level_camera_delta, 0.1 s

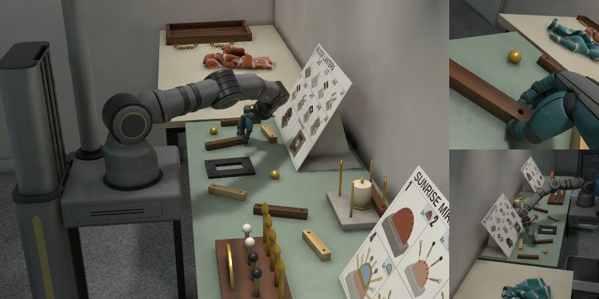R 34 818 1859, -29 95 -11, -34 1 94, 17, tips 13 26 103, 17 55 105, 3 56 104. Base. Camera 836, -1 42 91, 100 3 0

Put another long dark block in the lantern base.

R500490501500500500485t502516494i499489497m500493498 B500500500
